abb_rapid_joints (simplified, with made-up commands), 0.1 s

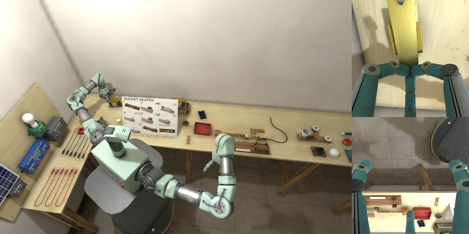R joints 154 76 -124 112 -124 145 69, 329 -438 256, 0 0 -100, 0 100 0, 142, tips 0 -82 147, 71 41 147, -71 41 147. L joints 120 82 -120 73 -121 110 -160, 386 654 81, 1 0 -100, -41 -91 0, 2, tips 0 10 133, 9 -5 133, -6 -3 129. Torso joints 264. Base. Camera -201 -574 1300, 50 40 -77, 61 -79 -2
T_ROB_R: MoveAbsJ [153.6,76.2,-123.7,112.0,-123.5,144.6,68.6], v10, fine, tool0;
T_ROB_R: g_MoveTo 142.1;
T_ROB_R: Set_thumb [0.0,-81.8,146.7];
T_ROB_R: Set_index [70.7,40.8,146.7];
T_ROB_R: Set_middle [-70.7,40.8,146.7];
T_ROB_L: MoveAbsJ [119.5,82.0,-119.9,72.7,-121.4,109.5,-159.9], v10, fine, tool0;
T_ROB_L: g_MoveTo 2.1;
T_ROB_L: Set_thumb [0.0,9.7,132.7];
T_ROB_L: Set_index [9.3,-5.2,133.0];
T_ROB_L: Set_middle [-5.8,-3.5,129.1];
Set_torso [264.0];
Set_base [0.0,0.0,0.0];

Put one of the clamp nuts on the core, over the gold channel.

T_ROB_L: MoveAbsJ [116.4,82.1,-116.6,72.2,-122.0,110.2,-123.9], v150, fine, tool0;
T_ROB_L: g_MoveTo 10.5;
T_ROB_L: Set_thumb [0.0,14.2,132.8];
T_ROB_L: Set_index [12.6,-7.0,133.0];
T_ROB_L: Set_middle [-9.3,-4.7,130.0];
Set_base [0.1,0.1,0.0];
